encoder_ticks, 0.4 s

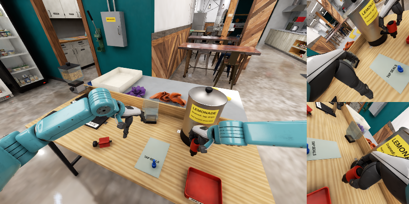R joints 105 33 -123 109 48 -43 74, 507 -102 937, 0 -1 -100, 90 43 0, 35, tips 15 22 124, 25 72 126, 6 72 125. L joints 55 47 -47 119 51 -79 31, 489 182 1004, 0 0 -100, -91 42 0, 96, tips 15 12 123, 24 -105 124, 6 -106 125. Torso joints 338. Base. Camera 144 19 1410, 80 18 -58, 22 -98 0
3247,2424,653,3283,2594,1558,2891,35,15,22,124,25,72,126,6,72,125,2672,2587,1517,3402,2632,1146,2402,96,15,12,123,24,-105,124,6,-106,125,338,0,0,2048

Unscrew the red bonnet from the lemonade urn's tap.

3346,2381,483,3192,3015,1889,2304,20,16,41,120,23,61,123,6,62,122,2669,2587,1515,3402,2628,1148,2403,96,15,12,123,23,-106,124,6,-106,125,340,0,0,2048
